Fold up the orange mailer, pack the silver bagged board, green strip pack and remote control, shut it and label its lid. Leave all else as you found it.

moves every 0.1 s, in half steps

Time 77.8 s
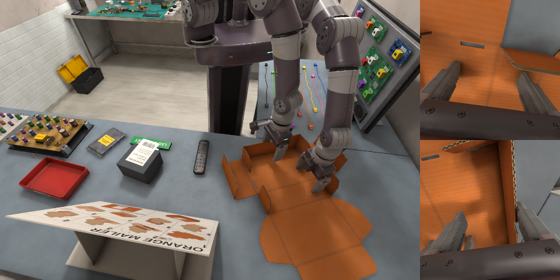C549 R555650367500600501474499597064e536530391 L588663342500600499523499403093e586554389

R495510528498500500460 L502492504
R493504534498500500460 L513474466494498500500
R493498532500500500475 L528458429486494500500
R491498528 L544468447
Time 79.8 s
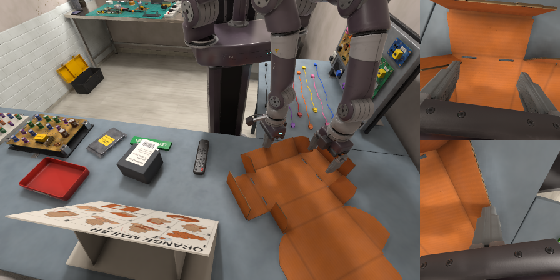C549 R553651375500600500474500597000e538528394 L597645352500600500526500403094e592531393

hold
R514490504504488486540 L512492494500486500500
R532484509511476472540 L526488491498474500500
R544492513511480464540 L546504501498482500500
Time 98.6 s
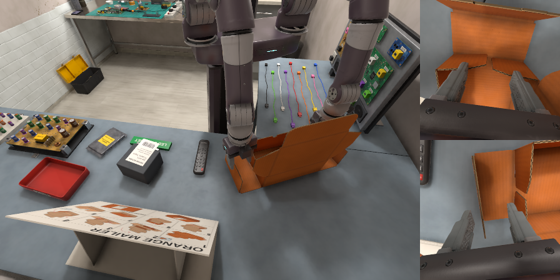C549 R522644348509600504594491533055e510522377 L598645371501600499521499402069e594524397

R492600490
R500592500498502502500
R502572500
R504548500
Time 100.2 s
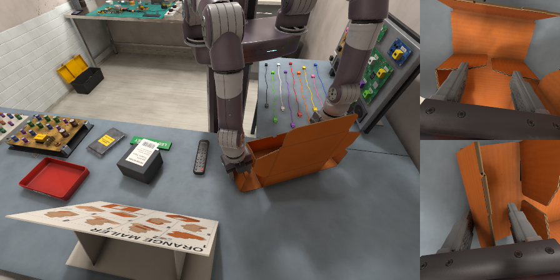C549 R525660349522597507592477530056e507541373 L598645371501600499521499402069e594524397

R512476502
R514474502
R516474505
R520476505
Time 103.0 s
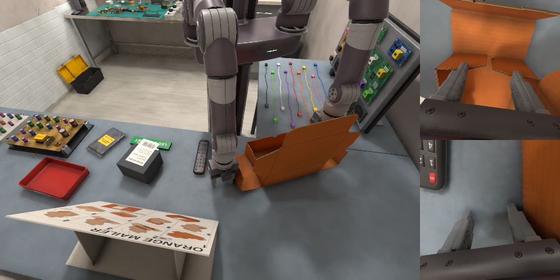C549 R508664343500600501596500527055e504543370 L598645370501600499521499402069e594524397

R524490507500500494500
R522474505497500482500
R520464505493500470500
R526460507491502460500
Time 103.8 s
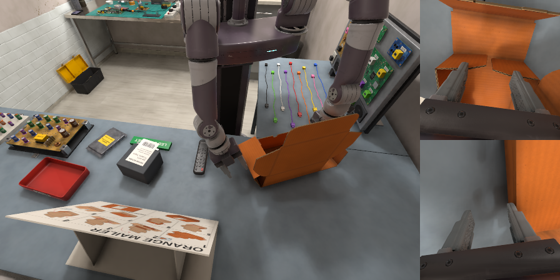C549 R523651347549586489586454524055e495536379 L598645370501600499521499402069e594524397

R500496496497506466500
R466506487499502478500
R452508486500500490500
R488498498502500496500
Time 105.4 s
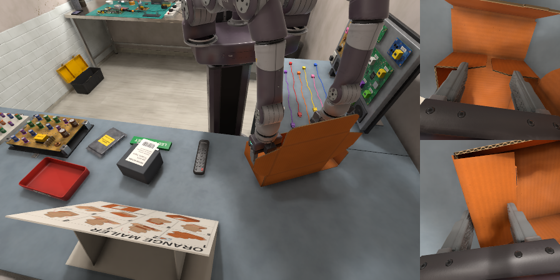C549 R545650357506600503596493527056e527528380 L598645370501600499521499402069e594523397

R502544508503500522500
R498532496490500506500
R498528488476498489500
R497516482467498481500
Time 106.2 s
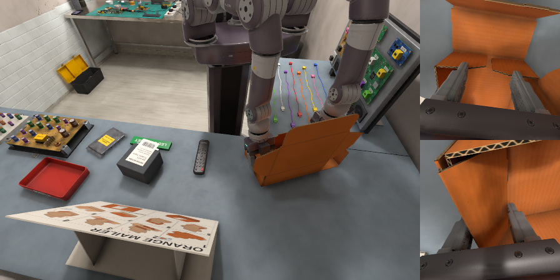C549 R544656354515596474596493529055e529533380 L598645370501600499521499402069e594524397

hold
R490506490474502499474
R481510481452504500500
R478516485464504503500
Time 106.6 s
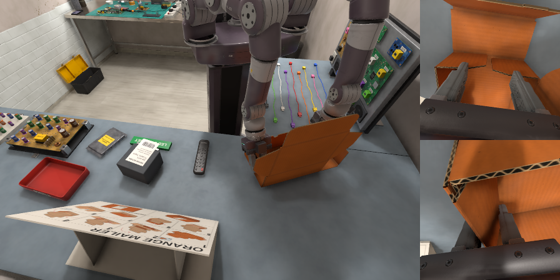C549 R542657351514588455596498528030e531536381 L598645370500600499521499402069e594524397

R486522494
R492520498
hold
R494510500500500502500
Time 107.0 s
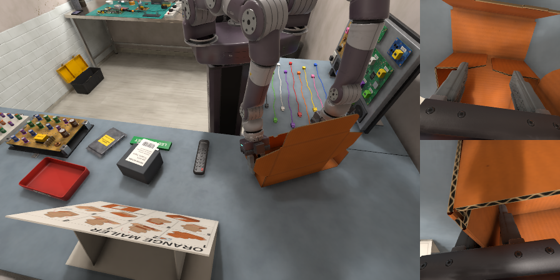C549 R541659351514587452596499527030e532539381 L598645370500600499521499402069e594524397

hold
hold
R496510500500500502470 L500520504502498500486
hold
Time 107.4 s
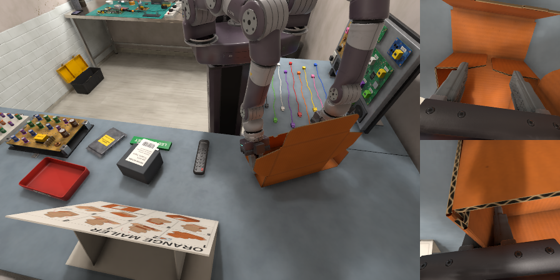C549 R541659351513587453596500526014e532540381 L598645370501600499521499402057e594524397

hold
R498508500498498500500 L500520504502500502500
hold
L500514504
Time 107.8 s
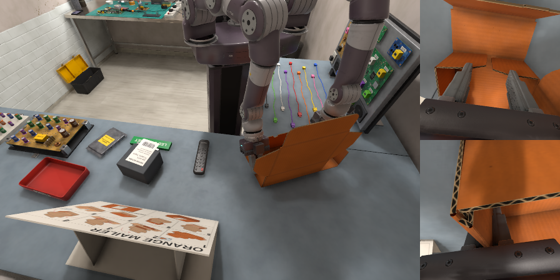C549 R541659351513587453596500527013e532540381 L598645370500600499522499402056e594524397

L500506504
L502490506502496500500
L506470510502490500500
R488508506500502500500 L503462516502472500500
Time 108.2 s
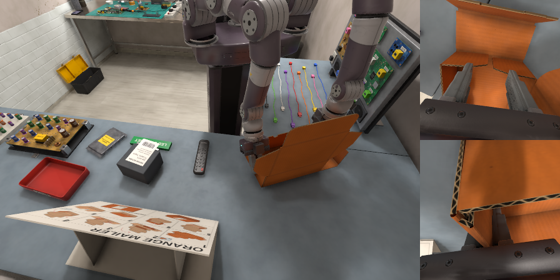C549 R540660351513587452596501527012e532539382 L599641371500600500528500404055e595521398

R469508515500508500500 L495472526502448500500
R455508527500510500500 L491484528500432500500
R451508528498512500500 L491492524500428498500
R451508528498512500500 L493498518500430498500
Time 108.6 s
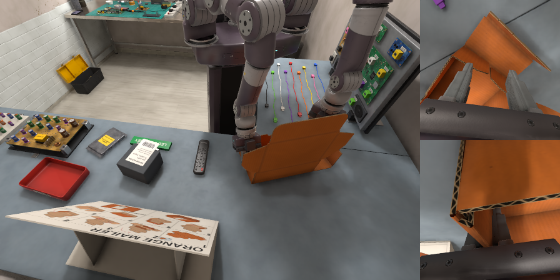C549 R532659355509587452598501519012e529539381 L598638377500600500571500429055e594516401

R453508526498512500500 L496500510500430500500
R455508525498512500500 L496500498500430500500
R455508527498512500500 L496500490500430500500
R453508526498512500500 L497500478502428506500
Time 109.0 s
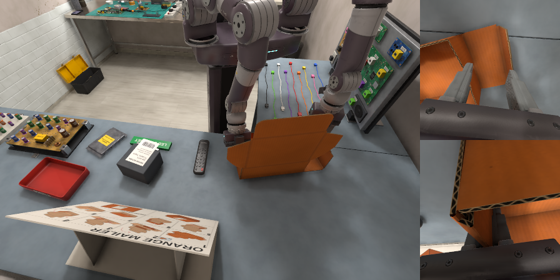C549 R523659361505587451599500510012e526540380 L597638376499600500597501475055e594516401

R453508526498510500500 L497500466504430514500
R465508521498508500500 L497502468502448514500
R484508509 L499500484500476508500
hold
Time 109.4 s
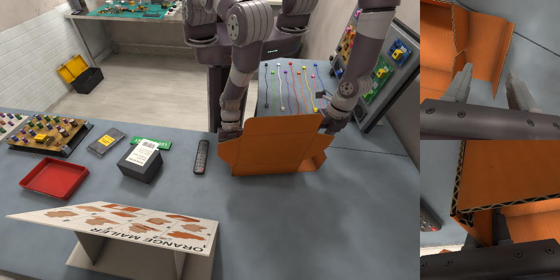C549 R518659364502587451600500505012e523541378 L597638370491600500599509506055e597518400

L498498502
hold
hold
L498546502
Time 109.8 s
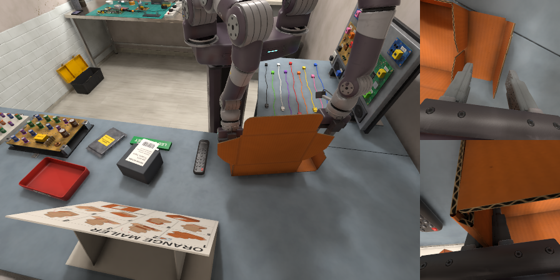C549 R517659364502587451600501505012e523541379 L597639370491600499599509506055e597518400

L498590502
L498598502
L498584502
L496560502
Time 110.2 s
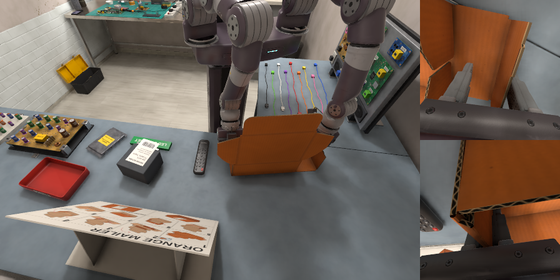C549 R517659364502587451600501505012e523541379 L597659371491600500599509506055e598536395

L494540502
L490520500
L488508500
L484506499
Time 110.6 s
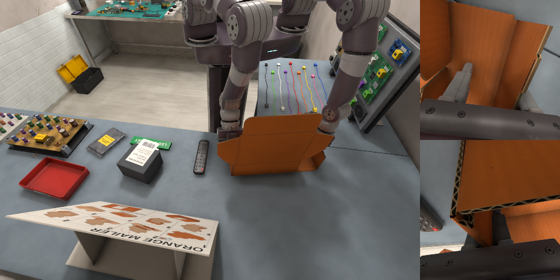C549 R517659364502587451600501506012e523541378 L596663371492600499600508506056e596540394

L478504501
L482502499500502506500
L488498500500502510500
L492494500502502514500
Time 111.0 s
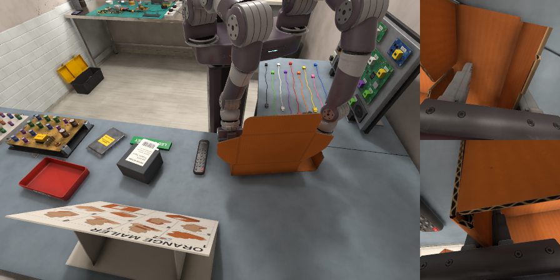C549 R517659364502587451600501505012e523541378 L594662371489599499599511506056e596540394

L492490500501500518500
L492484500499500520500
L492480500499500520500
L490476502
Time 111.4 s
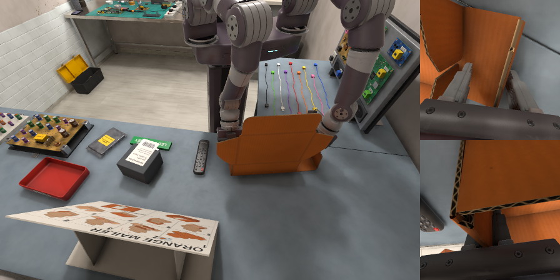C549 R517659364502587451600501505012e522541378 L593659370477597499597523505056e600539397

L488476502500500506500
L486476500
L484474499
L480472499
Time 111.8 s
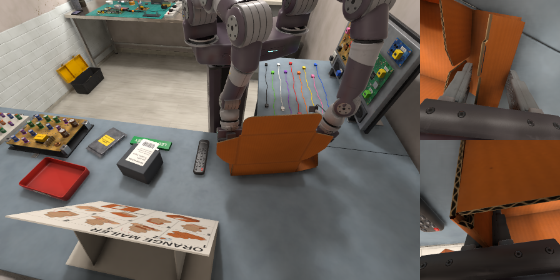C549 R517659364502587451600501505012e522542378 L592654370477597499597523505056e600535397

L478472501
L482482501
hold
hold
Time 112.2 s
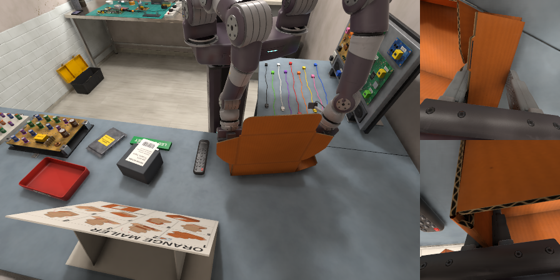C549 R517659364502587451600501505012e522541378 L590650370477597499597523505056e598531398

hold
L506514502500500496500
L522518503500500486500
L534480503501500476500
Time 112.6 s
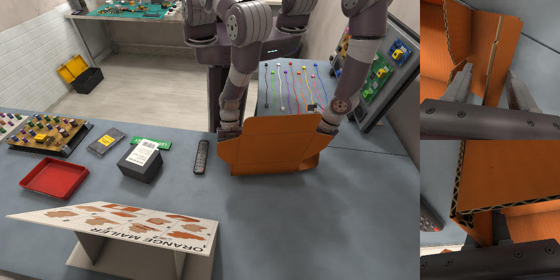C549 R517659364502587451600501505012e522541378 L593652371484599500599516505055e598532397

R500498502500500500500 L494496502500500504500
hold
hold
R500500500
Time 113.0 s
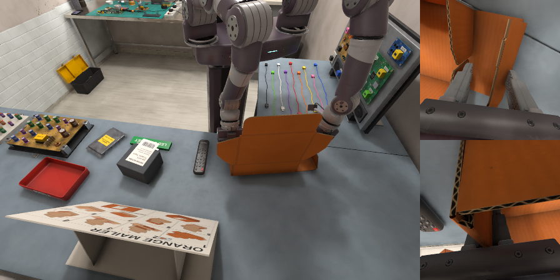C549 R517659364502587451600501505012e523541379 L592653370481598500598519505055e598532397

hold
hold
L504504502500500498500
L512502502498500492500
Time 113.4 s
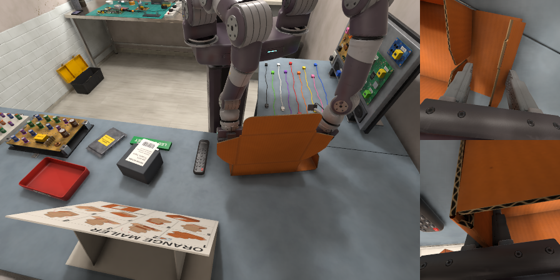C549 R517659364502587451600501506012e522541378 L592653371482598499598518505055e598532397

L524470503501500480500
L536432501501500472500
L546422495501500476500
L554436492501500484500
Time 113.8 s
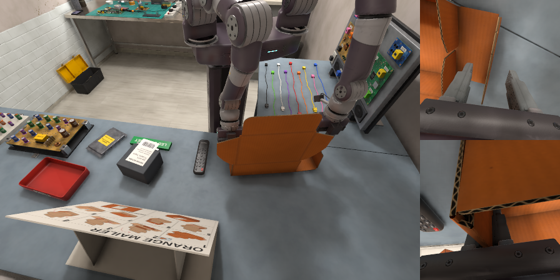C549 R517659364502587451600501505012e523541378 L601640370498600499600502505055e596521398

L570474486
L579514483
L560558490
L534586497
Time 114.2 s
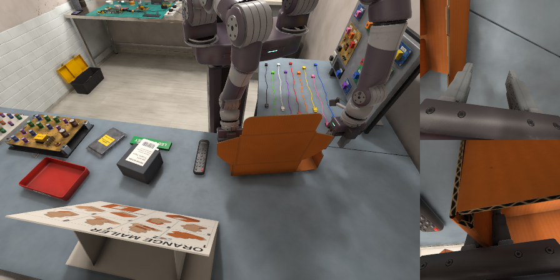C549 R517659364502587451600501506012e522541378 L614647367499600500600501505055e605525398

L508588500
L492576502
L482554501
L478532501
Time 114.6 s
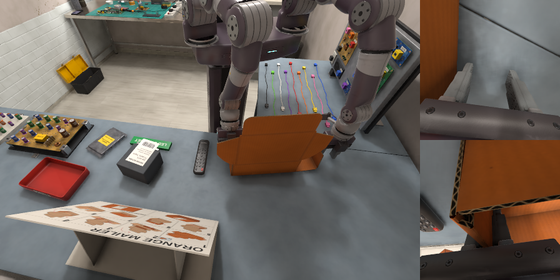C549 R517659364502587451600501505012e522541378 L613662367500600500600500505055e605540395

L476506501
L476486499498500506500
L478472499491500518500
L480464501483498527500
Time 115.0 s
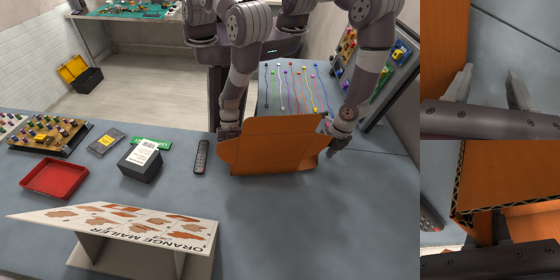C549 R517659364502587451600501505012e522541378 L608659367491600496599509505054e605538396

L472460503479496535500
L458458501475496543500
L442462496472494547500
L438470496475492545500
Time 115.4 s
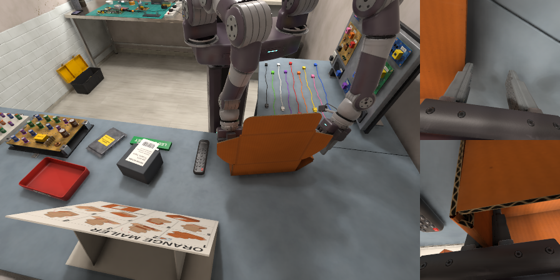C549 R517659364503587451600500506012e522541378 L599651367462590477592540505055e610535404

L464480497481492537500
L502492498485492530500
L536504503491496522500
L548508506
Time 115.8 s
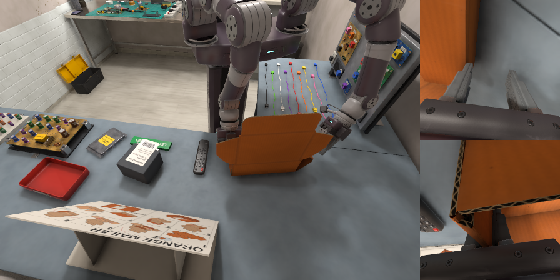C549 R517659364503587451600500505012e522541378 L601650367447579468582557504055e617540409

L512496502500500504500
L462482499
L430478498
L422478499502500498500
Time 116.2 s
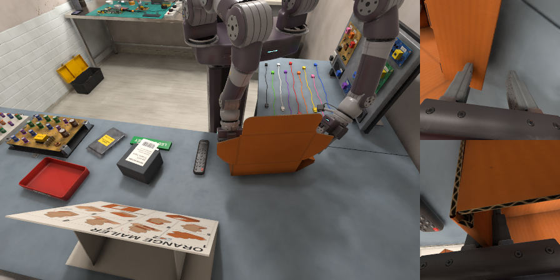C549 R517659364502587451600501505012e522541378 L593647366447578468582557505055e614538409

L428478500502502492500
L438482500505504484500
L444490504515508470500
L446498508527512459500
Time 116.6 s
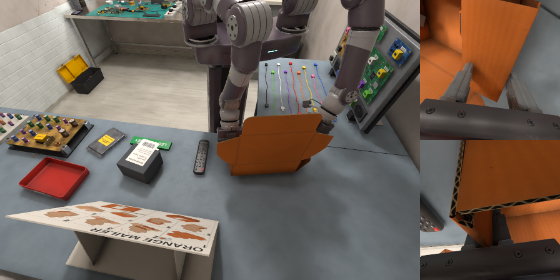C549 R517659364502587451600501505012e522541378 L580644366460589477591542505055e600530406

L454504511531512455500
L466512513529510457500
L479524515525506463500
L489536518523504469500
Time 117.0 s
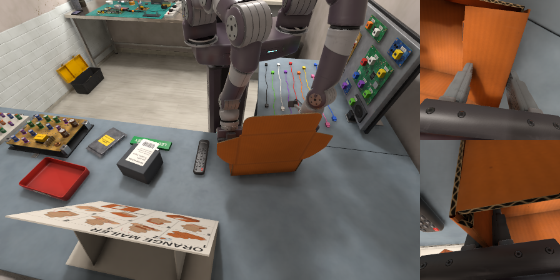C549 R517659364502587451600500506012e522541378 L573648369488599498599512505055e582525395

L498540514517502475500
L504536510507500480500
L510524498486500490500
L514512486468500497500
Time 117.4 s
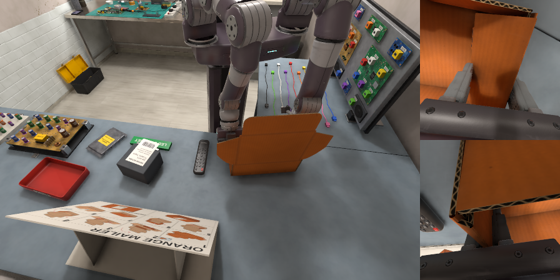C549 R517659364502587451600500506012e522541378 L574654369499600496600501505055e576530392

L515506484456500503500
L512502486452500502500
L508500492468500501500
L504498498488500500500
